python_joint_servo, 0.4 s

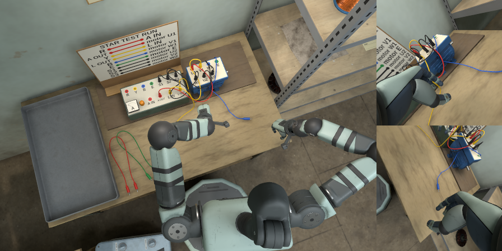R joints 129 59 37 128 49 4 -60, 382 -258 973, -29 -16 -94, 81 49 -33, 17, tips 12 19 104, 12 60 105, 5 36 63, -8 34 56. L joints 120 7 41 111 39 21 17, 501 44 971, -3 -18 -98, -99 -11 5, 13, tips 13 -21 105, 13 -57 105, 6 -36 63, -8 -34 55. Torso joints 815. Base. Camera 147 166 2268, 24 -2 -97, -10 -100 0
right.servo_j([2.257, 1.027, 0.644, 2.228, 0.850, 0.065, -1.050])
right.gripper.move(0.017)
right.move_thumb(0.012, 0.019, 0.104)
right.move_index(0.012, 0.060, 0.105)
right.move_middle(0.005, 0.036, 0.063)
right.move_ring(-0.008, 0.034, 0.056)
left.servo_j([2.098, 0.123, 0.717, 1.940, 0.675, 0.373, 0.296])
left.gripper.move(0.013)
left.move_thumb(0.013, -0.021, 0.105)
left.move_index(0.013, -0.057, 0.105)
left.move_middle(0.006, -0.036, 0.063)
left.move_ring(-0.008, -0.034, 0.055)
torso.move(0.815)
base.move(0.000, 0.000, 0.000)

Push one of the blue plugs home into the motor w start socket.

right.servo_j([2.256, 1.026, 0.644, 2.228, 0.849, 0.066, -1.049])
right.gripper.move(0.018)
right.move_thumb(0.013, 0.019, 0.104)
left.servo_j([2.046, -0.034, 0.675, 1.826, 0.653, 0.466, 0.105])
left.move_middle(0.005, -0.037, 0.062)
